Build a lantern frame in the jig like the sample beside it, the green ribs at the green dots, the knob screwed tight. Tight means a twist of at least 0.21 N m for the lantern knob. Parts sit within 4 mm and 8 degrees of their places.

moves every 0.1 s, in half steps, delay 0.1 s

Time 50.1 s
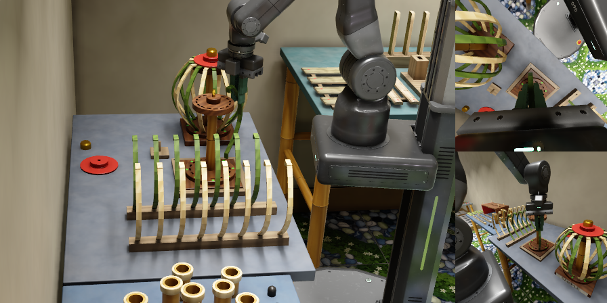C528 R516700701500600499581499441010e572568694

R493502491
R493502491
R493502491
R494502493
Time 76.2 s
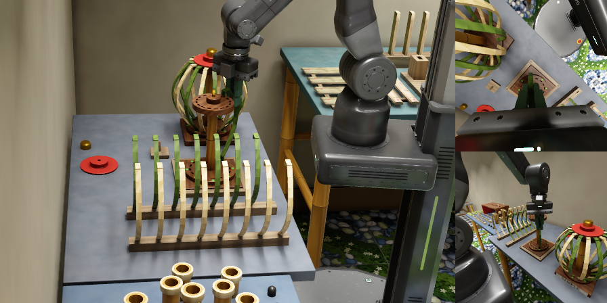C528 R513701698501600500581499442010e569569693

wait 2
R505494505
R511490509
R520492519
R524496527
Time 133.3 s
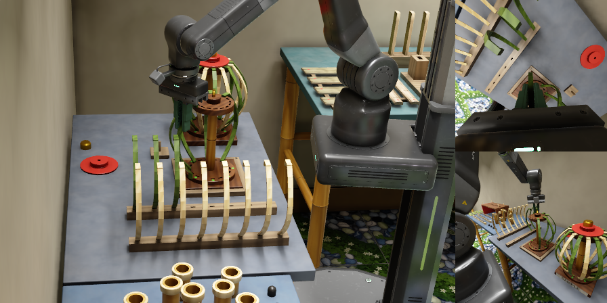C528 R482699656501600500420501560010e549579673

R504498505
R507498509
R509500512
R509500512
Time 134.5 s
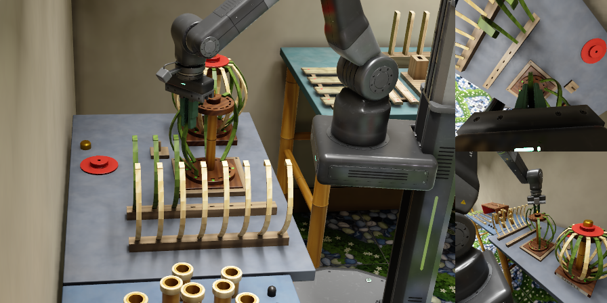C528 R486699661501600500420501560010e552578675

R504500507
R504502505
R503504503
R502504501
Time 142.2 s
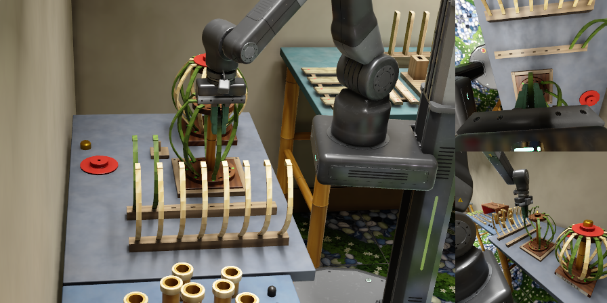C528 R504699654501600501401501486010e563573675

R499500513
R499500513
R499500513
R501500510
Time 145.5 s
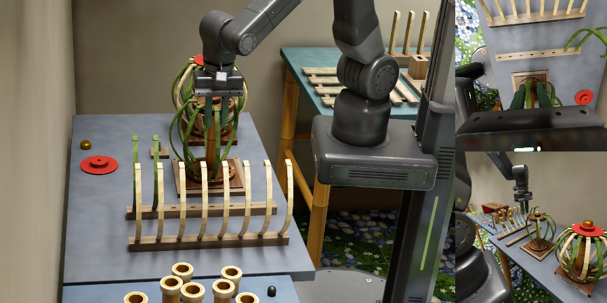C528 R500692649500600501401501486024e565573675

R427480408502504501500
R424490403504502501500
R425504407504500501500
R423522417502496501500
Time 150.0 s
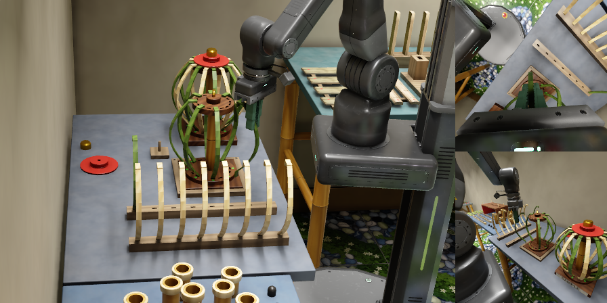C528 R524699662499600501440500420010e578568683

hold
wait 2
R497500505
R493500506
R490500509
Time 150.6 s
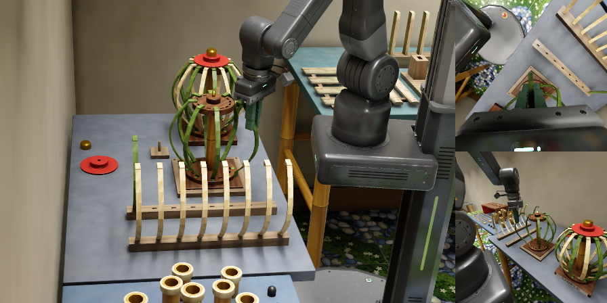C528 R524699662499600501440500420010e577568683

R490500509
R492500508
R491500507
R491500507
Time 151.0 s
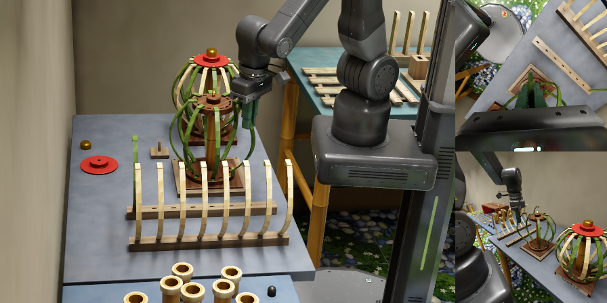C528 R522699663499600501440500420010e576568683

R492500508
R492502508
R492502508
R492500508
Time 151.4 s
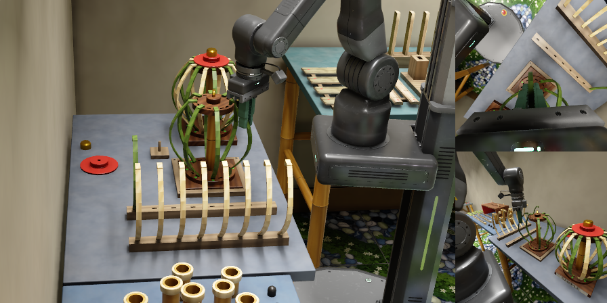C528 R520699665499600501440500420010e575569683

R491500507
R495502505
R497502503
R501502502
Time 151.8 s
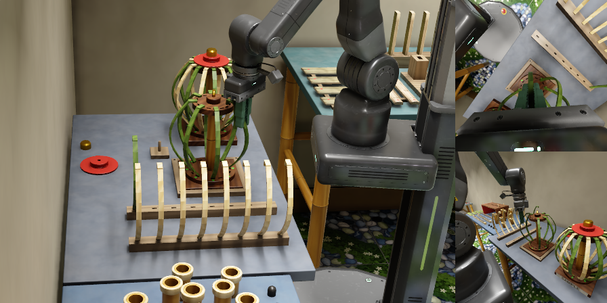C528 R518700666499600501440500420010e573569682

R500504500
R500506500
R501504502
hold
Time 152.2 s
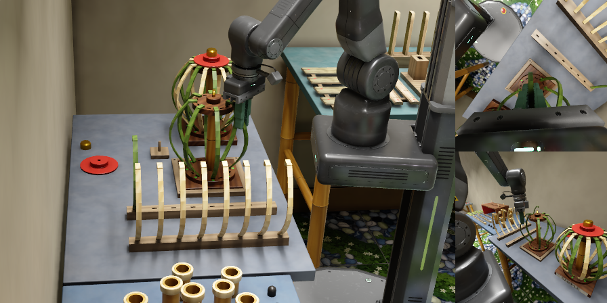C528 R518701666499600501440500420010e572569682

R501506502
R499508502
R501510502
R501500502
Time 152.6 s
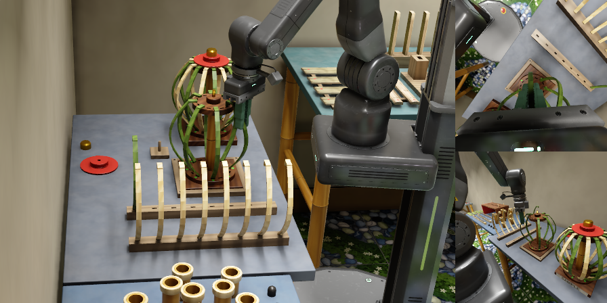C528 R518701666499600500440500420010e572569682

hold
hold
hold
R500498500
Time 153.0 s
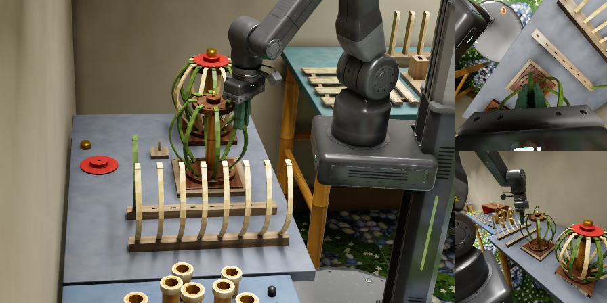C528 R518701666499600501440500420010e572569682

hold
R500496500
R504490499
R512488492
R525492485
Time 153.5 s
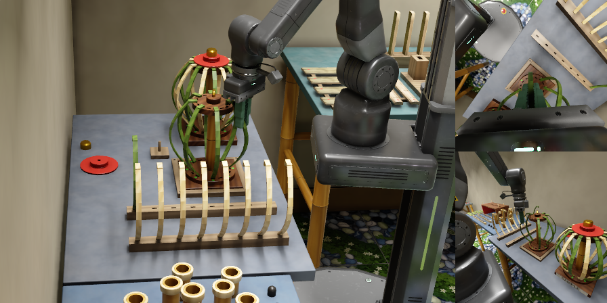C528 R518700666499600501440500420010e573569682

R530496481
R526500482499500498500
R518500489
hold
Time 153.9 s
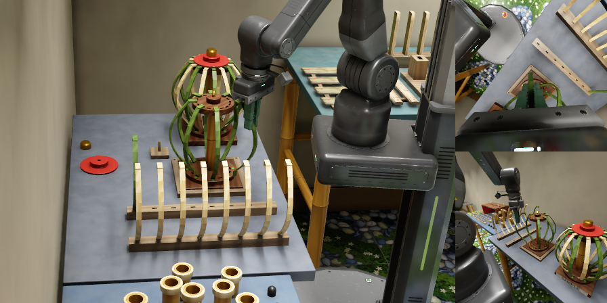C528 R523699662500600501440500420010e577568683

hold
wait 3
R499500502
R495500504
R491500507
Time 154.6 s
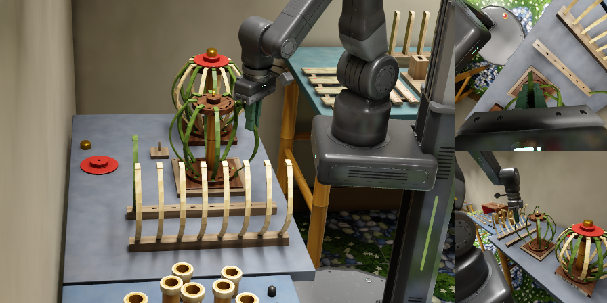C528 R524699662500600501440500420010e577568683

R490500509
R490500509
R491500507
R491500507
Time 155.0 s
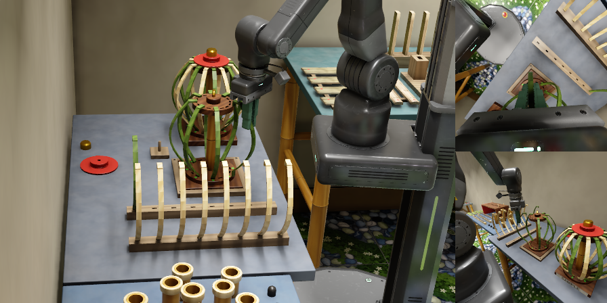C528 R522699663500600500440500420010e576568683

R492500508
R492502508
R491502507
R491500507
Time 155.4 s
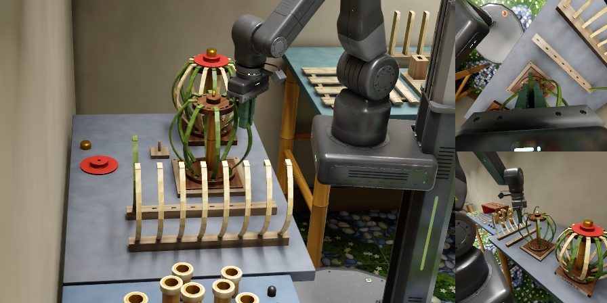C528 R520700665500600500440500420010e574569682

R492500508
R491500507
R495502504
R499502502
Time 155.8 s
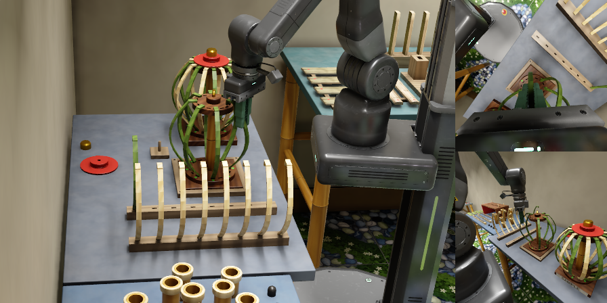C528 R518700666500600500440500420010e573569682

R501504502
R501504502
R501504502
R501504502
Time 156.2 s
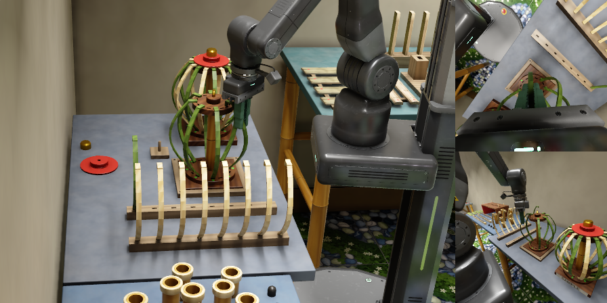C528 R517701666500600501440500420010e572569682

R502504501
R502506501
R502510501
R501500502
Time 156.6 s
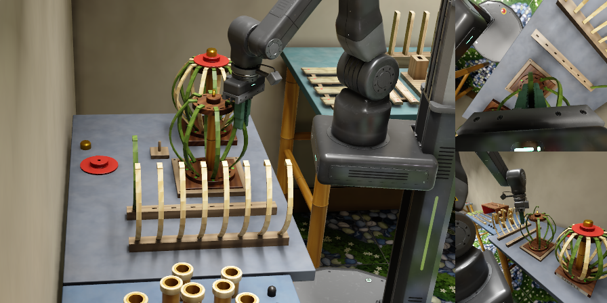C528 R517701666499600501440500420010e572569682

hold
hold
hold
R500498500
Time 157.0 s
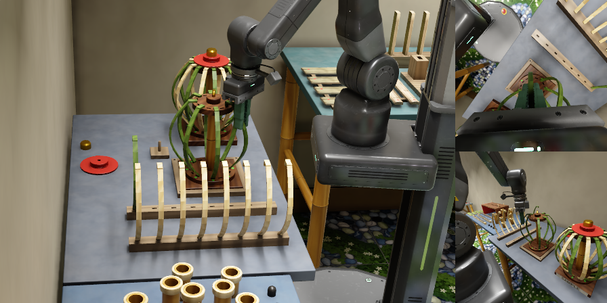C528 R517701666500600501440501420010e572569682

hold
R502498499
R507492496501500502500
R516490491501500504500
R528494482504500505500
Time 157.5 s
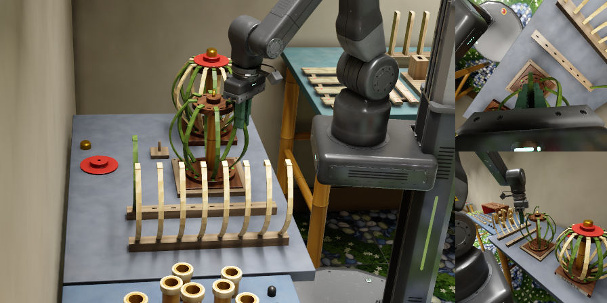C528 R518700665499600501440500420010e573569682

R535498476504500507500
R533500476504500507500
R525502485504500505500
R512500492
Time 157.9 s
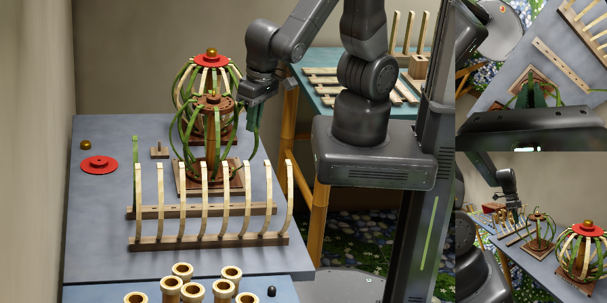C528 R525700661494600504440500420010e579568682

R504500499
hold
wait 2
R497498503497500497500
R493496506494500493500
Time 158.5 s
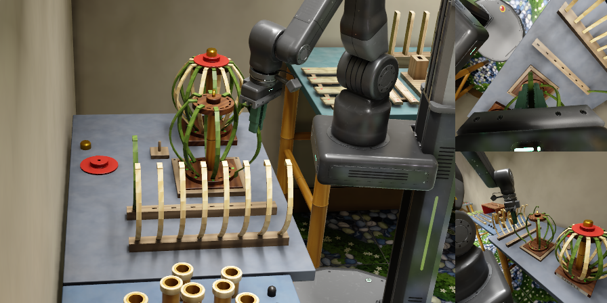C528 R526700660494600505440500420010e579568682

R490496509493500491500
R492496508496500493500
R495498504497500497500
R501498502
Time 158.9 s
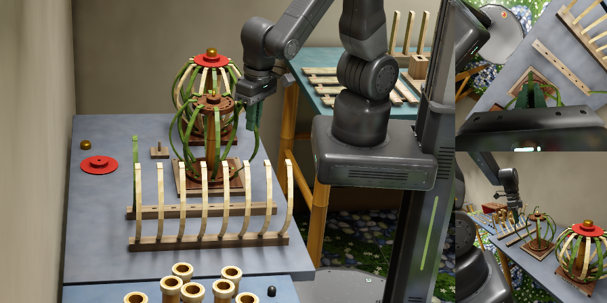C528 R524699661499600501440500420010e578568683

hold
hold
R499500502
R497500505
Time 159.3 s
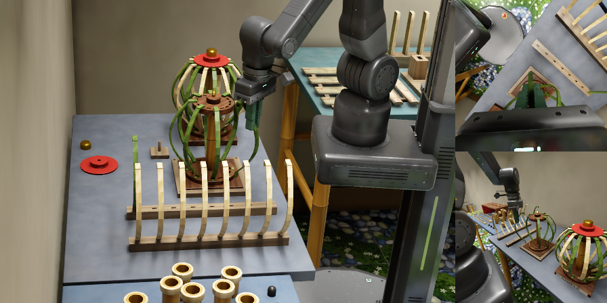C528 R524699661499600500440500420010e578568683

R494500508
R492500508
R492502508
R492502508
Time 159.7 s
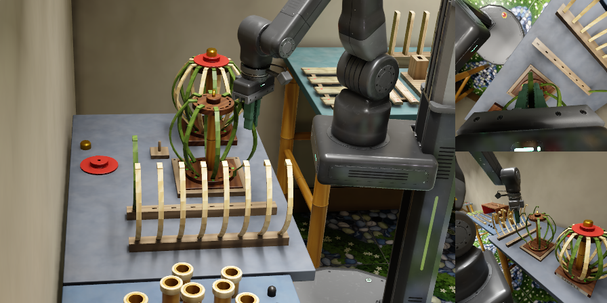C528 R523699663499600500440500420010e577568683

R490500509
R490500509
R492500508
R494500508
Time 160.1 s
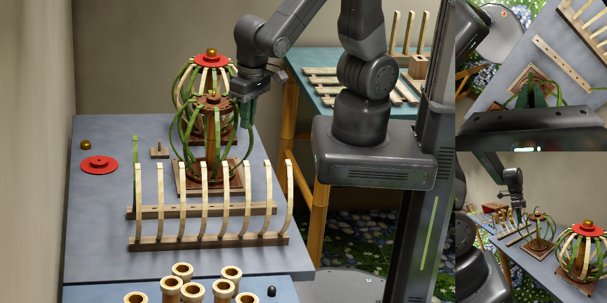C528 R520699664499600500440500420010e575568683

R492500508
R492500508
R492502508
R495502505
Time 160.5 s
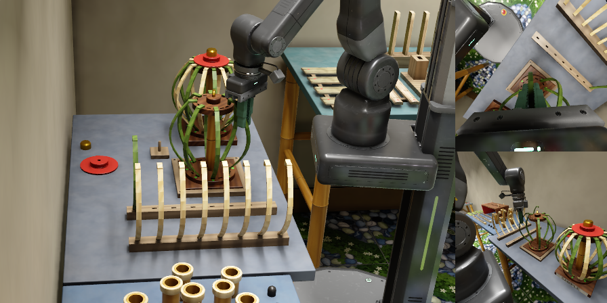C528 R519700666499600500440500420010e574569683

R497502503
R499502502
R501504502
R502506499
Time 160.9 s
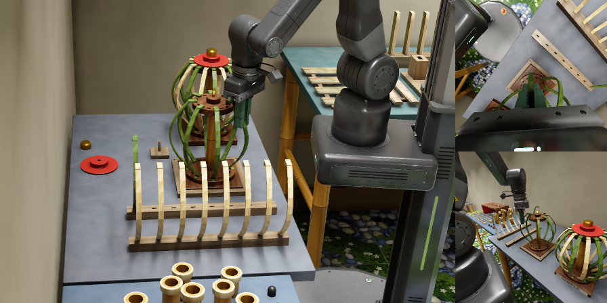C528 R518700667499600500440500420010e573569683

R500504500
R498502501
R498502501
R500504500
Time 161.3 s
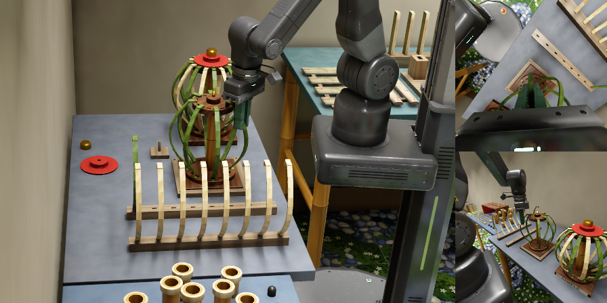C528 R518701666500600500440500420010e572569682

R500506500
R501508502
R501508502
R502508501
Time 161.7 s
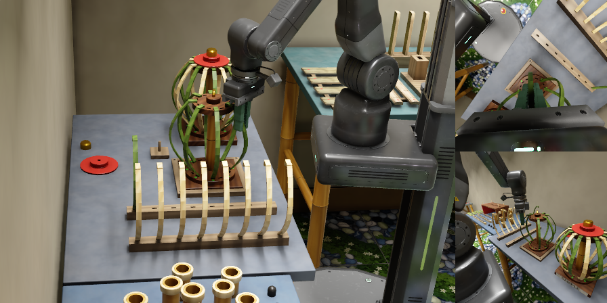C528 R517703666500600500440500420010e571570681

R502506501
R501504502
hold
hold
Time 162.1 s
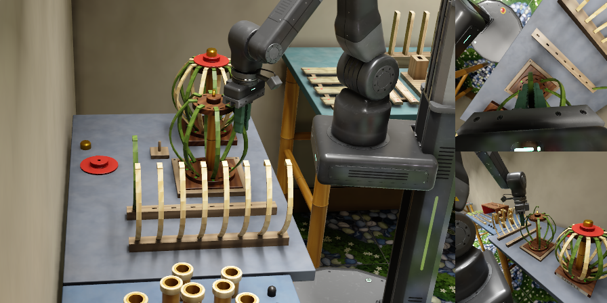C528 R518704666499600500440500420010e570570681

R501500502
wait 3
R500500500500500500510
R500500500500500500505
hold
hold
R502496501
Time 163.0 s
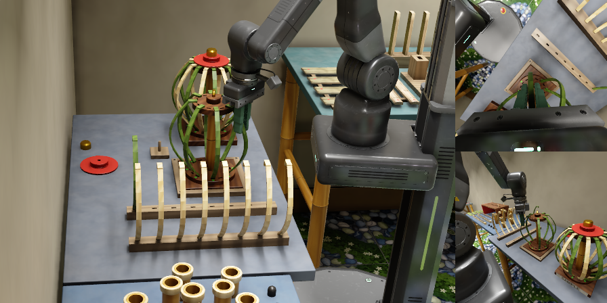C528 R518704666499600500440500420021e570570681

R508486498
R512474492
R517460487
R516454481502504499509
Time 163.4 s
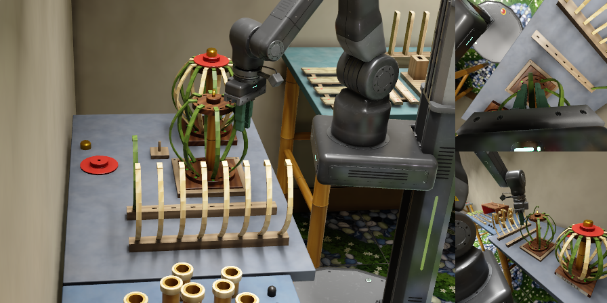C528 R519701666499600500440500420015e573569682

R493456467502512499500
R465464449500520500500
R435474431500526500500
R419480416502532499500
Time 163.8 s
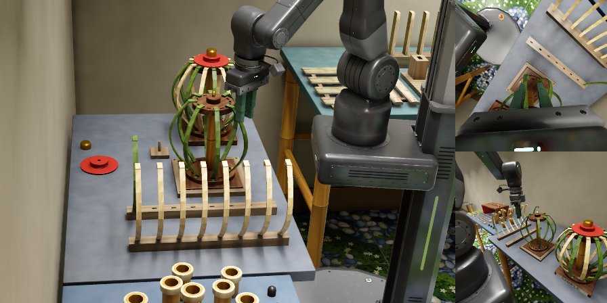C528 R517692658499600501434500425024e578568683

R411488410502536499500
R407496409502540501500
R404504414502540501500
R401510419501540502500
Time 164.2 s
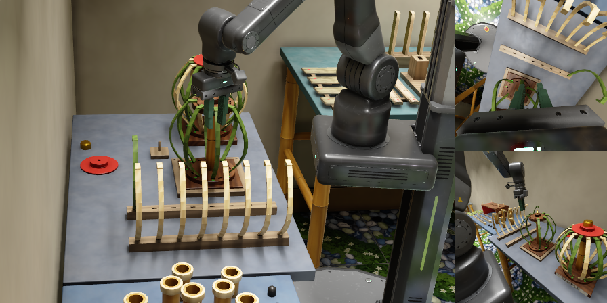C528 R498689640500600503416502445024e564574671

R397514427501536504500
R394516432501534504500
R394520440501530502500
R401524450499524502500
